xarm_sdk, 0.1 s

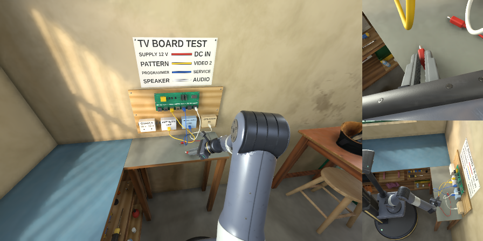R 535 11 808, 41 67 -61, 89 -45 10, 11. Base. Head -8 32. Camera 30 140 1358, 84 -12 -53, -14 -99 0
arm.set_servo_cartesian([534.8, 10.5, 808.5, 170.3, -51.5, 70.8])
arm.set_gripper_position(83)
base.move(0.0, 0.0, 0.0)
head.move(-7.9, 32.0)

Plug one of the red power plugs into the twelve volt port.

arm.set_servo_cartesian([506.8, 33.9, 809.0, 171.8, -51.1, 62.3])
arm.set_gripper_position(0)
